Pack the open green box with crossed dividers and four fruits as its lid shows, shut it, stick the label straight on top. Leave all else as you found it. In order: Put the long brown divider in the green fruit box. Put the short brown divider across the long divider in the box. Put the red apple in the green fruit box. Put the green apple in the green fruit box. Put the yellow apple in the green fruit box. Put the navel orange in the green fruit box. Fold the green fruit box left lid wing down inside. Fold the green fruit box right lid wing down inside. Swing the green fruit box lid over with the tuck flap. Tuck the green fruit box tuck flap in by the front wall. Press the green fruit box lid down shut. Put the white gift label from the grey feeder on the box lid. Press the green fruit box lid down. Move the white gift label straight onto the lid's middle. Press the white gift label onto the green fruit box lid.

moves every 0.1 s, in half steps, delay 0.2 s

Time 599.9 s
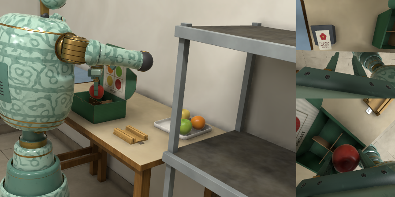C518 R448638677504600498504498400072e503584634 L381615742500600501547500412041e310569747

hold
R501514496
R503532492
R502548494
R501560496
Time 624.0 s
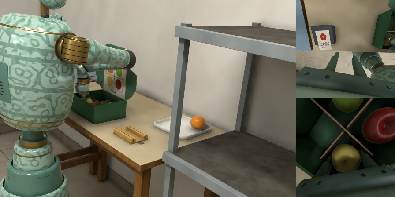C518 R431664697509599508510507401077e484588655 L381615742500600501547500412041e310569747

R500500500500500500506
R500498500
hold
R501496498
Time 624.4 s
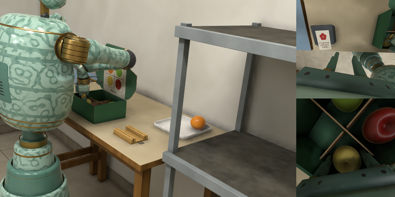C518 R431664697509599508510507401082e483588655 L381615742500600501547500412041e309569747

R500478500
R500456500
R498432499
R502418497
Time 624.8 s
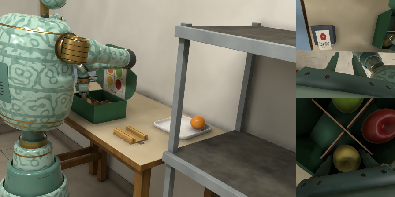C518 R431662697509599508510507401083e484586655 L381615742500600500547500412041e310569747

R520424485500496500500
R542442468499494502500
R563468451498494503500
R577486439496492502500e571488423
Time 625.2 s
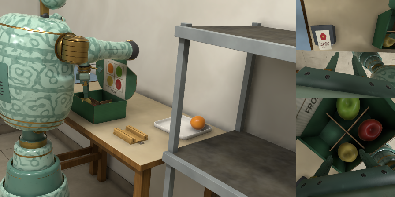C518 R433646696510599508512507401083e488575654 L380615742500600500547500412041e310569747

R583494433496490502500
R586496433496490502500
R586496433494490501500
R586496433494490501500
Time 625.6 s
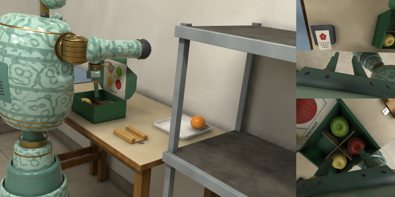C518 R448641683507600507518506402083e502571638 L381615742500600500547500412041e309569747

R586496433496490502500
R586496433496490502500
R584494432495492504500
R586494433494492501500
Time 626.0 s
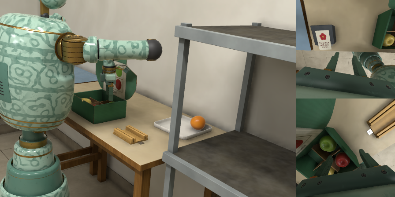C518 R467640668504600505525504403083e512567614 L381615742500600500547500412041e309569747

R590496441496492499500
R594498453498494499500
R601504478501500496500
R608510499504504491503
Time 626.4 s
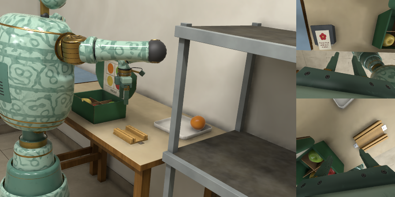C518 R485639654502600503531502405083e514565590 L381615742500600500547500412041e309569747

R610510513505506489500
R611510519505508489500
R610512521506508487500
R608512519506508487500
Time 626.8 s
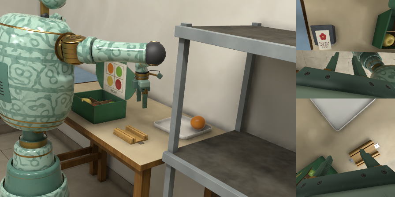C518 R508640652507600505530503405086e513565581 L381615742500600500547500412041e309569747

R610510521508508489500
R610510521508508489503
R608512519506508487500
R608510519508508486505
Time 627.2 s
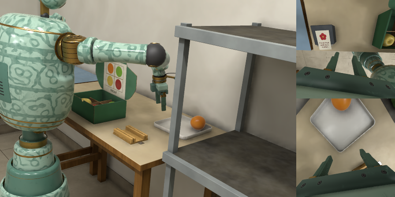C518 R532642657514598510525506403086e513567583 L381615742500600501547500412041e309569747

R608510519509510487500
R608510519508510489500
R607510521508508489500
R600510521506506487500
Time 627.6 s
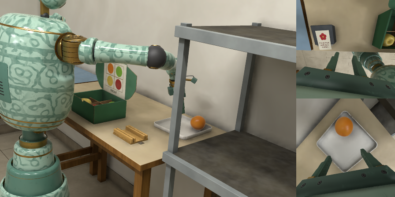C518 R553644660522597513520509402091e514570590 L381615742500600501547500412041e309569747

R577506515505506489500
R549504510505504493500
R524502504502502497500
R508500503
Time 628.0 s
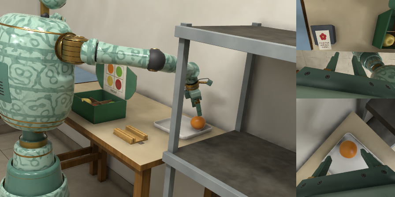C518 R576647664530594517515513402091e514575602 L381615742500600501547500412041e309569747

hold
hold
hold
R496516499499500502503
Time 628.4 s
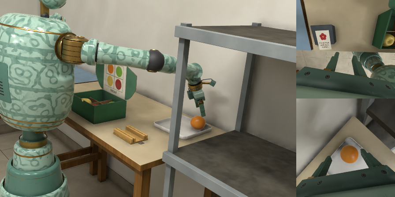C518 R580647665532593518514514402091e514577605 L381615742500600501547500412041e309569747

R494532498498500503500
R494544498498500503497
R497550498498500503495
R498548499499500502494
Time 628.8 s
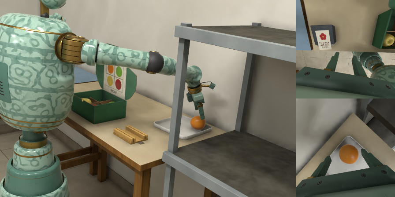C518 R579652665530594517514513402094e513579606 L381615742500600500547500412041e309569747

R498544499500500500495
R498534499500500500494
R498522499
R498510499
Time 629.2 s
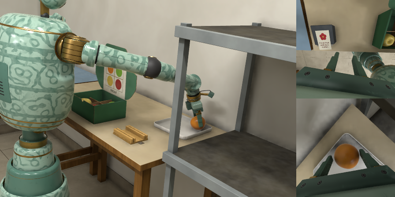C518 R579662664529594516514512402081e511585610 L381615742500600500547500412041e309569747

hold
hold
R500498500500500500495
hold
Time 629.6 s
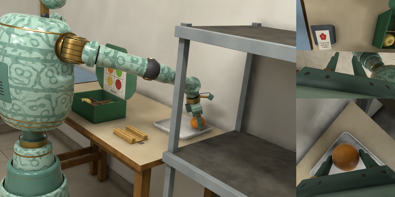C518 R579664664529594516514512402081e511587612 L381615742500600501547500412041e309569747

R500498500501500498495
hold
R500498500500500500500
R500498500500500500495
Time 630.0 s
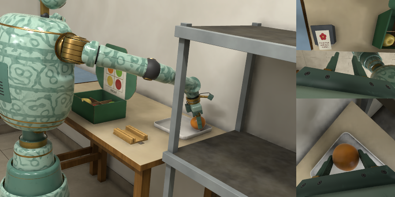C518 R579664664530594516514513402075e511587611 L381615742500600500547500412041e309569747

R500500500500500500495
R498500499500500500504
hold
hold
R501476498
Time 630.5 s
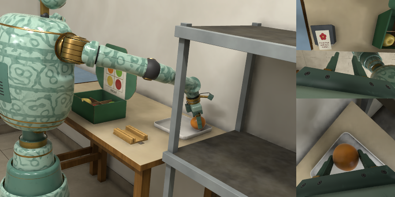C518 R579664664529594516514512402073e511587611 L381615742500600501547500412041e309569747

R500450500500500500504
R500422500
R496406499
R475406497498500503500
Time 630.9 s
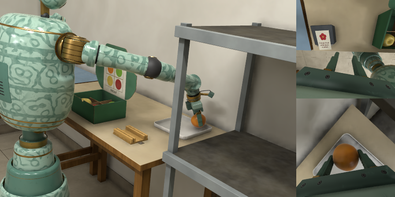C518 R579659664530594516514512402073e512584609 L381615742500600500547500412041e310569747

R449418493498500506500
R419444487497502508500
R397468484495502511500
R386482482494500513500
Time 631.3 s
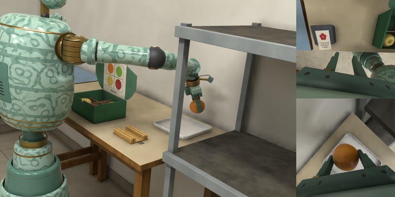C518 R573641664528595515514512402073e514572600 L381615742500600500547500412041e309569747

R383486482494500513500
R383486482495500511500
R385484483495500511500
R383484482494500513500e496482478
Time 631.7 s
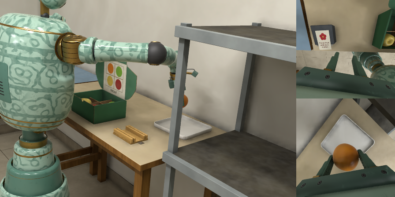C518 R549636660521597511512509401073e514566588 L381615742500600500547500412041e310569747

R383486482494502513500
R383486482494502513500
R383486482494500513500
R383484482494500513500
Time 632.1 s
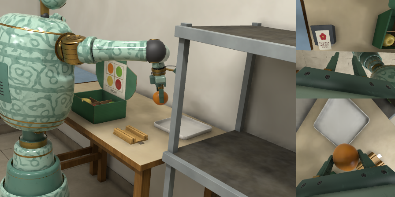C518 R524633657513599507511506401073e513562582 L381615742500600500547500412041e310569747

R385484486495500511500
R388490503498500506500
R394496526503498500500
R408504558508496491500
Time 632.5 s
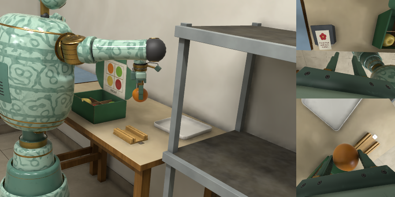C518 R499630653506600503511503401073e513561582 L381615742500600501547500412041e310569747

R424512581515496486500
R430514593516496484500
R432512594515496486500
R434510595511496488500
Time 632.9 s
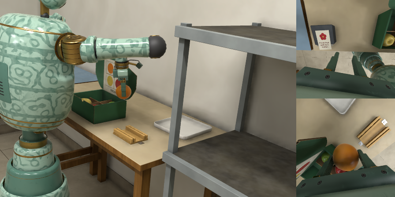C518 R480632664512599509513507401073e514561602 L381615742500600501547500412041e310569747

R435510596508496491500
R434510598508496491500
R435508596507496493500
R436508595507496493500
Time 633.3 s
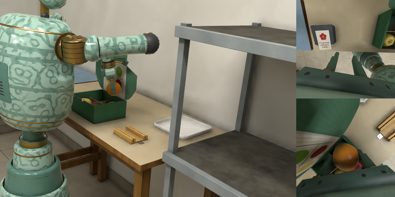C518 R467635685521596516516513402073e507563629 L381615742500600501547501412041e310569747

R438508589507496493500
R451506571506496495500
R467502548
R484500523503498500500
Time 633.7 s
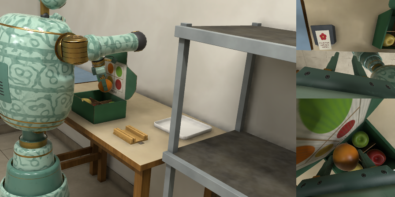C518 R454637706527594521520516403073e492565650 L381615742500600501547500412041e310569747

hold
R497498500
hold
hold
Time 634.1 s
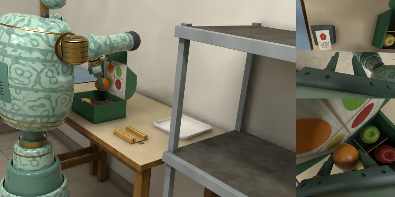C518 R450638712527593523521517404073e487565654 L381615742500600501547500412041e310569747

hold
hold
R499514504
R500532507
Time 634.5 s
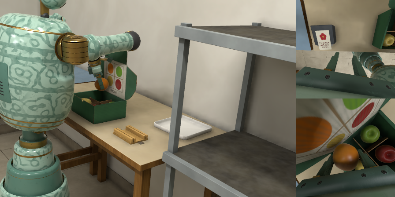C518 R449638712527593523521518404073e487566655 L381615742500600500547500412041e310569747

R501548506
R500558500
R498562499
R498562499
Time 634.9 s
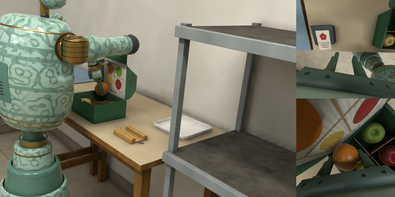C518 R450646714527593523521517404073e486570656 L381615742500600500547500412041e310569747

R500556497
R500548497
R500534497e493532500
R498524499
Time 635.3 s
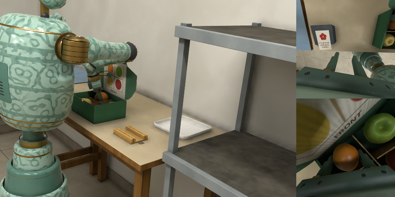C518 R450660714527593523521518404073e484579656 L381615742500600500547500412041e310569747

R498510499
hold
hold
R501498498
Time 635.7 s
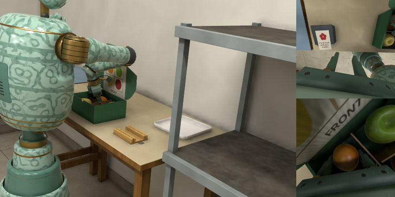C518 R450664713527593523521518404073e483584656 L381615742500600500547500412041e309569747

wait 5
R501498498500500500510
R501498498500500500506
R498498499
hold
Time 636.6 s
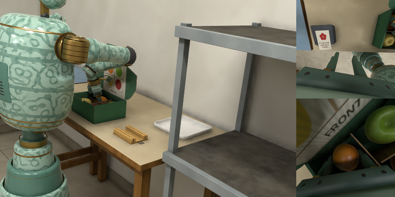C518 R450664713527593523521518404079e484584656 L381615742500600500547500412041e310569747

R500490500
R501470498
R501444498
R500422500
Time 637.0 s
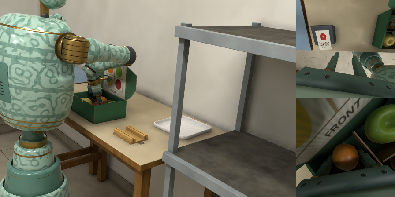C518 R450663713527593523521518404079e484583656 L381615742500600500547500412041e309569747

R502412494500502500500
R508416479499504502500
R518434454497506505500
R530460426493510510500e554478447
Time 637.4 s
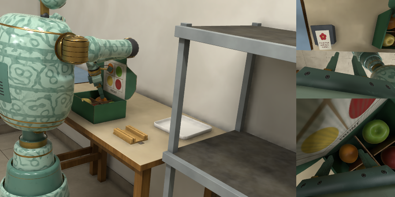C518 R450650713527593523521518404079e486572655 L381615742500600500547500412041e309569747

R539480405492514511500e562492431
R541486399491516513500e561496423
R541486399491516513500e559496415
R539488398491514513500
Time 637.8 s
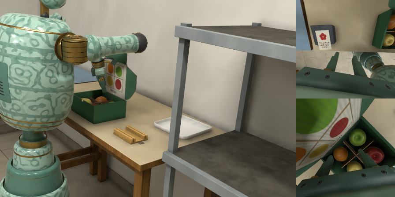C518 R456638698523596518513516402079e497566644 L381615742500600500547500412041e309569747

R539488398492514511500
R541486399492516511500
R539486398491516513500
R539488398491514513500
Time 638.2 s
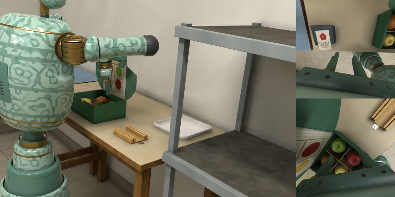C518 R464635676515598511501511401079e509565624 L381615742500600500547500412041e309569747

R540488401489514512500
R539486403489514512500
R531488417492512511500
R521492439494510508500
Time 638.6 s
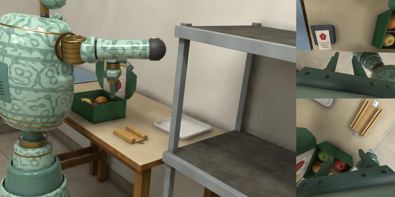C518 R472632654506600504490505401079e514564597 L381615742500600500547500412041e309569747

R514496463
R506500485497502500500
hold
R500500500
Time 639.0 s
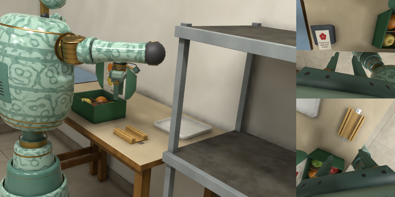C518 R477630641500600501483501402079e512564578 L381615742500600500547500412041e309569747

hold
B498501500
B492506500
B483512500
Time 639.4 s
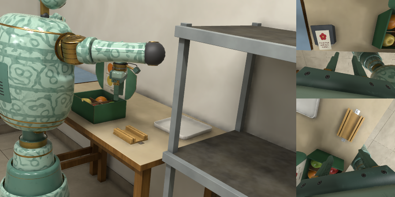C518 R477630640500600500482500402079e512564578 L381615742500600500547500412041e309569747

B475517500
B469521500
B464524499
B462526499
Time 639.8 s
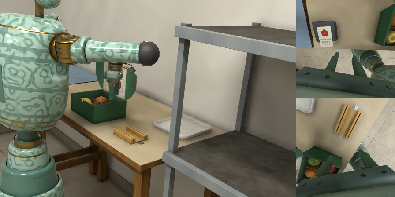C518 R470630639500600500482500402079e504564576 L373615740500600500547500412041e302569745

B462526500
B465524500
B469521500
B475517499
